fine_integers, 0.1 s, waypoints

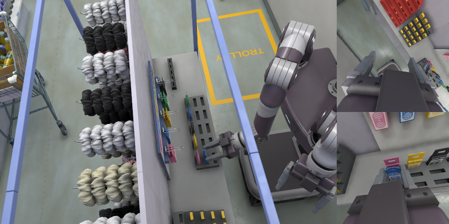R 464 111 83, 87 1 -50, 0 -100 -1, 43. L 271 398 391, 28 27 -92, 71 -71 0, 94. Base. Camera 551 585 1246, 4 -51 -86, -99 12 -12
46382,11058,8313,-27136,7,-15670,4322,27128,39750,39096,-27158,-11299,-5541,9400,0,0,0

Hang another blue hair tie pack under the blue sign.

46217,11091,8340,-27235,-66,-15555,4310,27121,39701,39134,-27151,-11295,-5546,9400,-17,-30,0
